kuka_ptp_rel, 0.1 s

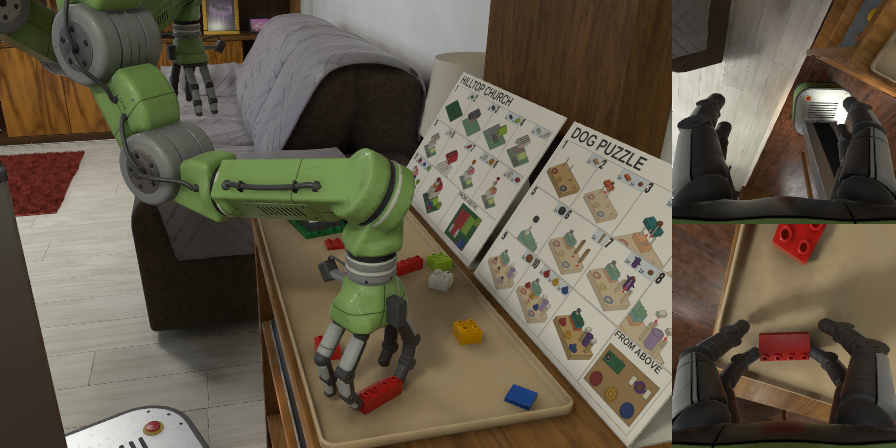R joints 65 0 18 82 137 124 65, 245 -555 27, 0 0 -100, 99 11 0, 76, tips 19 -46 146, 18 46 146, -18 38 147, -18 -37 146. L joints 21 -36 79 72 65 -154 134, 393 320 190, 0 0 -100, 0 -100 0, 126, tips 18 74 147, 18 -74 147, -18 -74 147, -18 74 147. Torso joints 752. Base. Camera -147 -1058 523, 52 75 -41, 83 -56 0

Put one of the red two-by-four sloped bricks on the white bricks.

R: PTP_REL {A1 -1.11, A2 -0.83, A3 0.72, A4 0.90, A5 -0.78, A6 1.25, A7 -0.66}
R: GRIP(75.5)
